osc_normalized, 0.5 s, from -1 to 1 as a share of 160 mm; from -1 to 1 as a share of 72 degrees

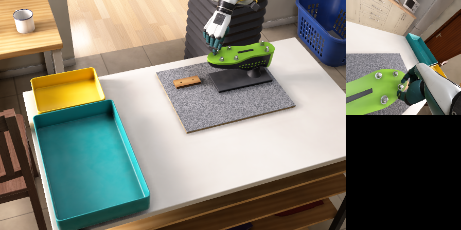R 531 -414 1011, 0 0 -100, 56 -83 0, 11, tips 14 28 124, 15 65 125, 6 43 70, -10 41 62, -22 39 56. Base. Camera 1707 -1240 2097, -62 34 -71, 45 89 4

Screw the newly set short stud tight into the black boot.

[0.000, 0.004, -0.003, 0.002, -0.002, 0.794, 0.76, 0.000, 0.000, 0.000, 0.000, 0.000, 0.000, 0.001, -0.002, 0.007, 0.001, -0.002, 0.025, 0.000, -0.001, 0.009, 0.000, 0.000, 0.000]
